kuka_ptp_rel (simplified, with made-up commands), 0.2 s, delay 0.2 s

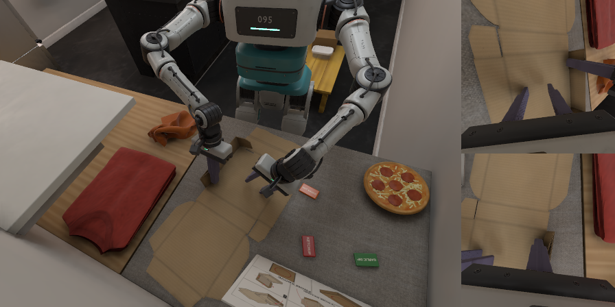R joints 92 15 -107 75 83 -67 78, 587 -67 25, 26 0 -97, -26 -96 -7, 0. L joints 81 22 -90 52 115 -75 10, 572 78 30, -13 -48 -87, -22 -84 49, 51. Torso joints 339. Base. Camera 949 205 770, -52 -28 -81, -32 94 -11

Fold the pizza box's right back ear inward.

R: PTP_REL {A1 0.05, A2 0.00, A3 -0.05, A4 0.00, A5 0.06, A6 0.02, A7 -0.01}
L: GRIP(52.3)
